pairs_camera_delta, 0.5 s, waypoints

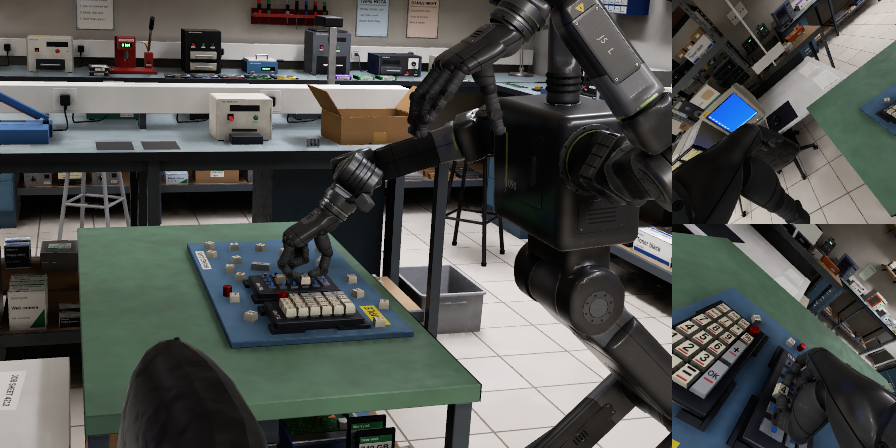R -61 106 1764, -4 97 26, -96 3 -28, 5, tips 18 32 107, 18 60 108, 7 45 62, -10 42 56, -22 42 51. L 160 -128 1229, -4 97 25, 96 -3 27, 96, tips 15 12 123, 21 -106 124, 4 -106 125, -13 -107 122, -28 -104 102. Base. Camera 589, 4 -97 -25

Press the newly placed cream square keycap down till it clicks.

R: position x=+3 y=-5 z=+1 rotation rx=+0.0 ry=-0.3 rz=-0.8 grip=+8 thumb thumb_x=+0 thumb_y=-7 thumb_z=+0 index index_x=-1 index_y=+8 index_z=+0 middle middle_x=+0 middle_y=-1 middle_z=+4 ring ring_x=+0 ring_y=+0 ring_z=+3 little little_x=+0 little_y=-2 little_z=+2 | L: position x=+0 y=+0 z=+0 rotation rx=-0.1 ry=+0.0 rz=+0.0 | base forward=+0 left=+0 turn_left=+0.0
